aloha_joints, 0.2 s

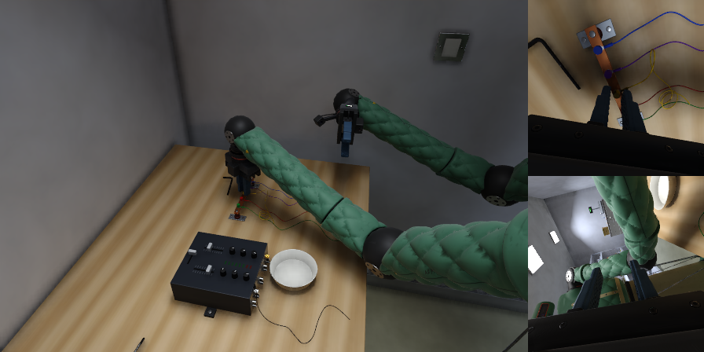R joints 36 13 -29 88 -63 107 -159, 696 14 234, -69 71 -14, 10 -10 -99, 41. L joints 38 -14 17 77 -22 -110 84, 907 219 46, 1 0 -100, -99 -13 -1, 17. Torso joints 763. Camera 122 668 758, 67 -45 -59, -57 -82 -2
[0.669, -0.244, 0.292, 1.341, -0.391, -1.914, 1.473, 0.16, 0.634, 0.234, -0.500, 1.527, -1.104, 1.862, -2.767, 0.37, 0.763]

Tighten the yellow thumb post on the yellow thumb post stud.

[0.668, -0.244, 0.290, 1.341, -0.390, -1.917, 1.467, 0.00, 0.635, 0.234, -0.500, 1.527, -1.104, 1.862, -2.767, 0.37, 0.763]
